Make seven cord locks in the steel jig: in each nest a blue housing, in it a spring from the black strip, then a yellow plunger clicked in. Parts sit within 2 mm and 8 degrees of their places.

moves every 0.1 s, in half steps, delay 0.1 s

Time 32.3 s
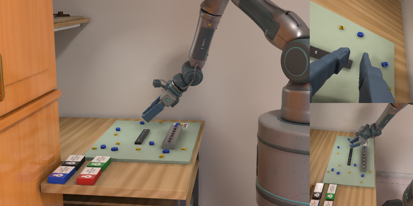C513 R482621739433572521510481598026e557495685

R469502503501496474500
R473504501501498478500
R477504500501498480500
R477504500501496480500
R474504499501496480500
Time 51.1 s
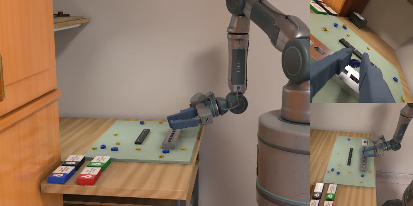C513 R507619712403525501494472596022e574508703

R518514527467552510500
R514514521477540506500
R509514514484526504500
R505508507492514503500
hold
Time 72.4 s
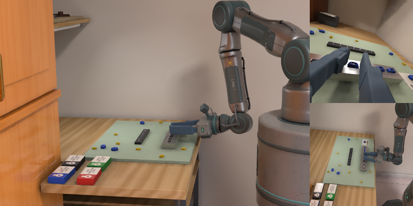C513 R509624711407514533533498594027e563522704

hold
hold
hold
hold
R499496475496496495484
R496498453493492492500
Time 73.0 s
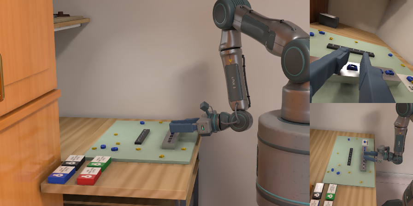C513 R509623711407514533533498594027e563521703

R496496453493492492500
R497500469495494493500
R499502485
R501504496
R501504497
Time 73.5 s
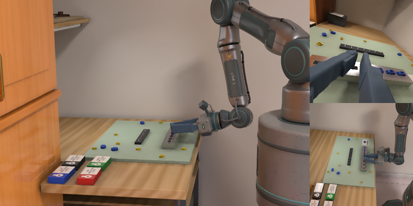C513 R509623702406521527528500596011e561517701

R501504497
R499502498
R500502500
hold
R503498501
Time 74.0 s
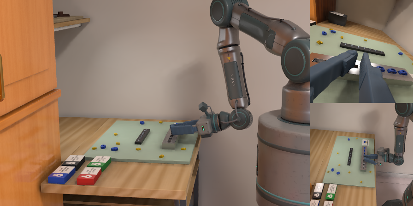C513 R508625703406521527528500596011e561519701

R502494499
R503488503500500500516
R504484524
R508484546
R507488536
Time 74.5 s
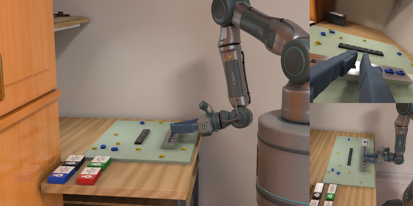C513 R509623705406521527528500596012e563517702

R505494513
hold
hold
hold
hold
R490488489513486500500
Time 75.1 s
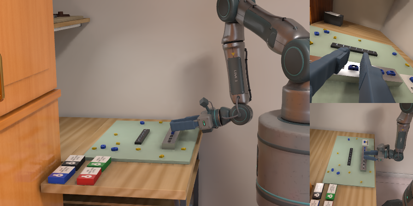C513 R510622710406521527528500596027e566515703

R480478480527472499500
R472474474542458500500
R466476470551448501500
R465480468560442502500
R466484465565440502500
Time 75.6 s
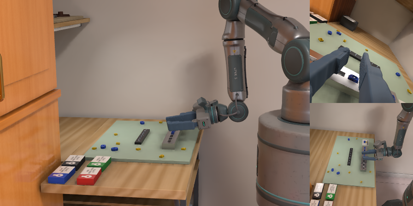C513 R503618704401517501495468595027e568512702

R468488465566440506500
R469492467567440508500
R470494470565440509500
R473496472565442510500
R475498471564442513500
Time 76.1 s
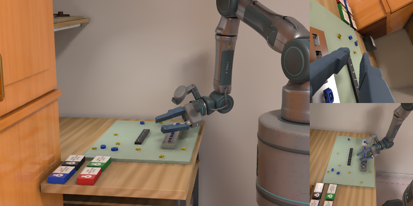C513 R495616697410522463460424552027e565510700

R475500471562440514500
R475500473562438514500
R476500475561438516500
R477502477559436517500
R477504477557436518500
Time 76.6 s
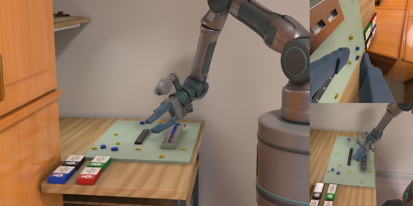C513 R488616690435542437464410477027e557506693

R477506477555434518500
R477506477554432519500
R477506478551430518500
R478508480549430518500
R478508480547428517500
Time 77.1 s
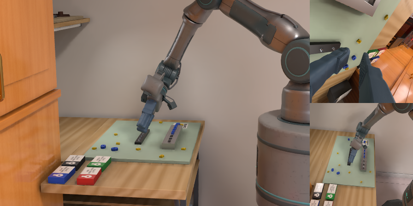C513 R481619685467567434511433427027e547503683

R476508481546426515500
R476508481544424516500
R476510481540422516500
R477512483536422512500
R475514484536422511500
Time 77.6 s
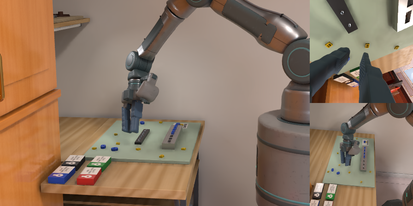C513 R474622680498590456575472440027e534501667

R475514484535420509500
R473514484532418507500
R473516484531416504500
R474518486529420502500
R478518487523430500500
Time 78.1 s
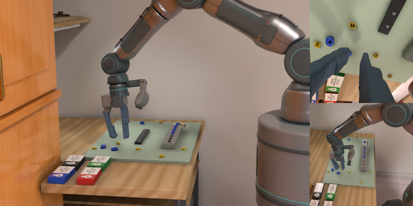C513 R468626676512598486599487497027e527502655

R484518491518446498500
R489514493512464498500
R494510496506478500500
R498502501503490501500
hold
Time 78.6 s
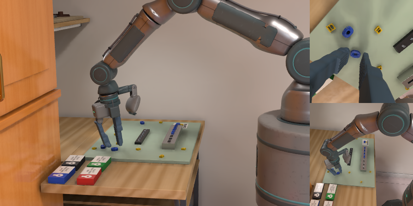C513 R463631674515599506590484540027e522505647

R502498499500500500500
hold
hold
hold
R504496501
R505496502
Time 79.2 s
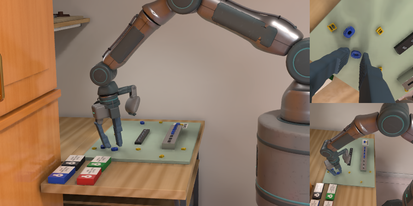C513 R463631674515599507590484540027e522505647

hold
hold
hold
R502508499
R504516499500502500500
R504518499
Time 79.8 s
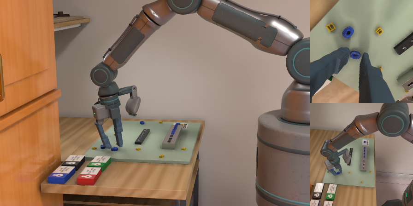C513 R463633674515599507590484540027e522506647

R502512499
R502506499
R502502499
R502500499501500502495
hold
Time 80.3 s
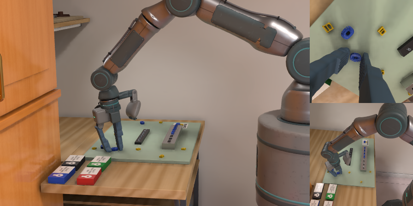C513 R463635674514599507591484539025e521507647

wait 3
R503498501
R504496499
R508494497
R512496493
R511498494
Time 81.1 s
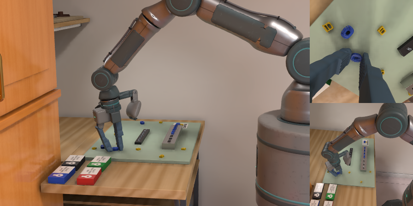C513 R464635674514599507591484540023e522507647

R505500496
R502500499
R502500499500500500503
hold
hold
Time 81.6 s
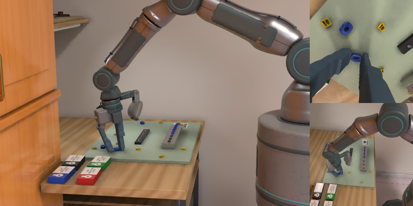C513 R465635673514599507590484540023e522506647

R503496501
R504492501
R504486501
R503480501499500498500
R496478512498502494500
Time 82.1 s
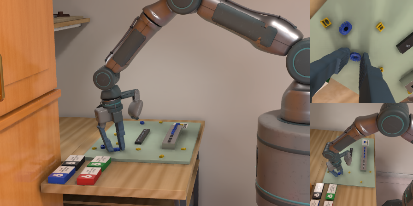C513 R465634673514599507590484540026e523505647

R493482522495502493500
R496490518
R501494508499500498500
hold
hold
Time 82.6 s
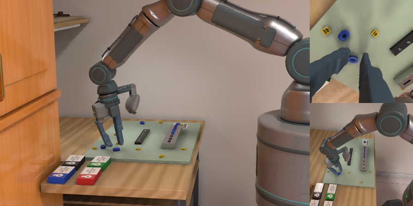C513 R464631677518598504590481539026e522507649

R502510499
R500520500
R500520500
R502512499
R502506499
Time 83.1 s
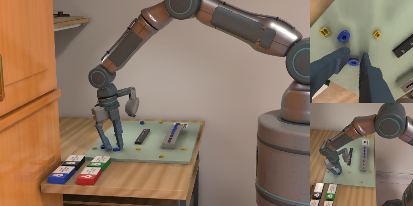C513 R464634677519598505590481539026e521510649

R502502499
R502502499500500500493
hold
hold
hold
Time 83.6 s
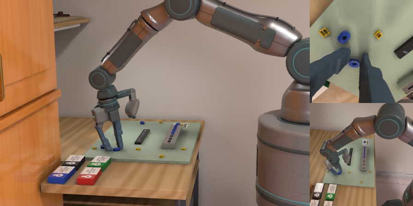C513 R463635677518598505590482539023e521510649

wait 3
R504498499
R504494499
R504484499
R503474501
R503472501
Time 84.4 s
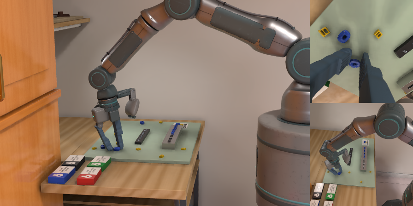C513 R464634676518598505590481539022e521509649

R502478499
R502486499
hold
hold
hold
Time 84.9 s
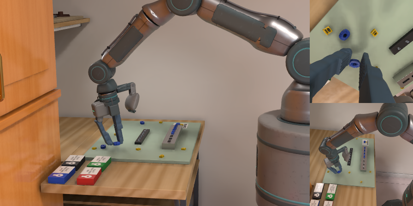C513 R464630677518598505590481539022e522507649

R507490502494516502500
R514480503488536502500
R521474505482556502500
R527476505477568500500
R527478505471576498500
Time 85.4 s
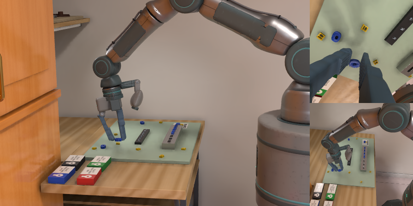C513 R467626677516598487599485505022e526504655

R528478507469580496500
R528480507466582493500
R528482507463580492500
R525484506462578488500
R524484506461576486500
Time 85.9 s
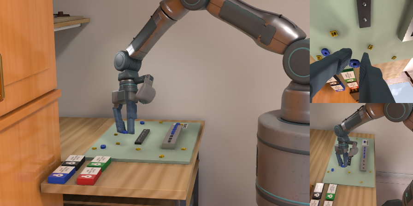C513 R473622679501589454581473448022e533503667

R525486506458576483500
R526486508454574485500
R524486508452572483500
R522488509451570482500
R522488509450568480500
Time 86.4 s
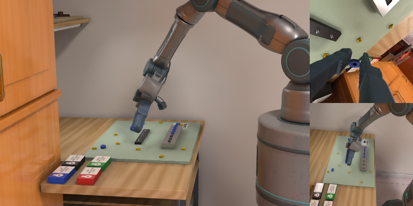C513 R480618682469564429522432430022e545506683

R523488511448566480500
R523490511445564482500
R523492511442564481500
R522492513442562481500
R523492515440560481500
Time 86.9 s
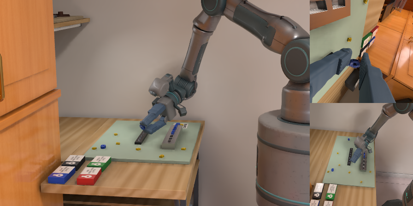C513 R485617686439539431478408468022e553509691

R524494515438558482500
R524496515438558482500
R525496516439558484500
R528498518437556484500
R528500520436556487500
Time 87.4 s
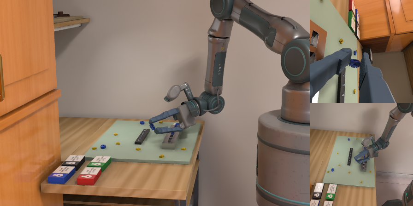C513 R492616691410516460465418546022e562513699

R528504520436556487500
R531506521435558490500
R535508521435558491500
R538512523438560493500
R539516524440560494500
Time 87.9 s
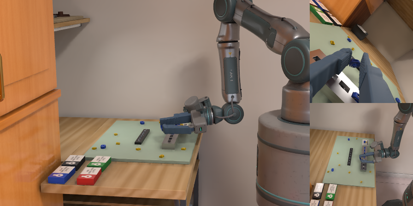C513 R501618698401514504498465594022e563515701

R535518521449552495500
R530520517463542496500
R521516512476530498500
R513514506485518501500
R506506500494508500500
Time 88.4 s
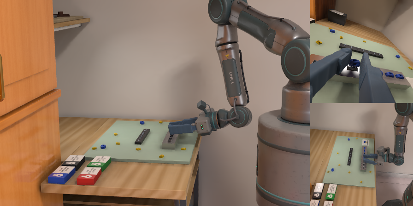C513 R508623702407522530530495595022e559516699

hold
hold
hold
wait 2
R499498498
R497498497
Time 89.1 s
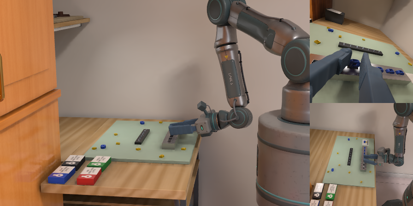C513 R508624702408523532532497595022e558517699

hold
hold
hold
R503500497
R503504497500502500500
R502504499
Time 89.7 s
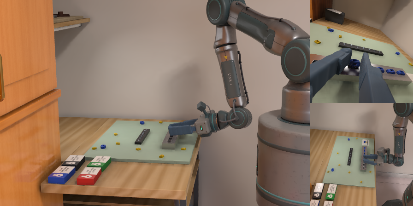C513 R508624702408523532532497595022e558517699

R499502498
hold
R501500497
R499500498
hold
R501500497501500502500
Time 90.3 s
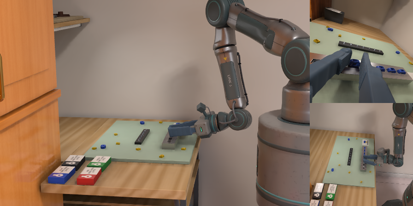C513 R508625702408523533533497594022e557518699

R501498497502500506500
R503498497501500508500
R504498499502500510500
R504498499502500510500
R503498497503500508500
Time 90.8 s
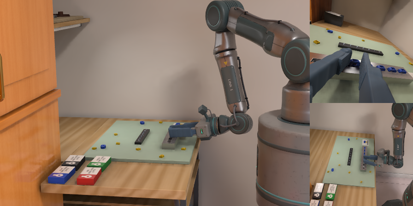C513 R508626702407517533533498594022e557522700

R501496497501500504500
R501498497
hold
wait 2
R501498497500500500510
hold
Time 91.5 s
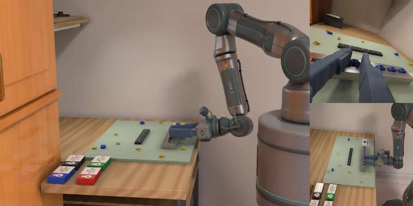C513 R508626702407514533533498594022e557525701

R501498497500500500505
hold
hold
hold
hold
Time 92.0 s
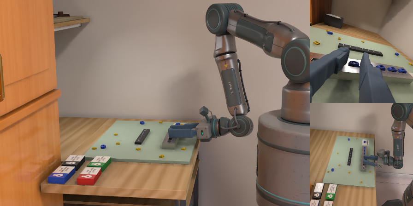C513 R508626702407514533533499594027e557525701

R502494499
R502490499
R501486497
R501482497
R499486498
hold
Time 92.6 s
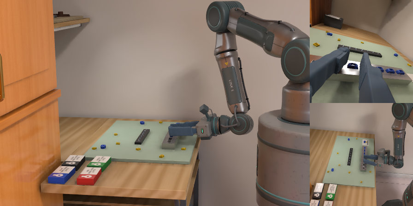C513 R509623702407514533533499594027e558522701

hold
hold
R483486489505482502500
R464476477512464504500
R449476470521448505500
